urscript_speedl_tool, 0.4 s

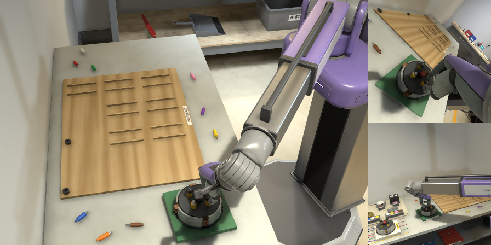R 65 896 720, 0 100 0, -34 0 94, 0, tips 14 33 122, 16 63 122, 7 32 70, -8 29 65, -17 31 57. Base. Camera 1847, 0 67 74, 100 0 0

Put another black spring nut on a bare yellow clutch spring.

speedl(in_tool([-0.002, 0.000, -0.003, 0.01, 0.00, -2.10]), a=5)
rq_move(240)
set_thumb([0.001, -0.014, -0.002])
set_index([0.000, 0.011, 0.001])
set_middle([0.000, 0.000, 0.000])
set_ring([0.003, 0.000, -0.002])
set_little([0.000, 0.000, 0.000])
set_base([0.000, 0.000, 0.000])
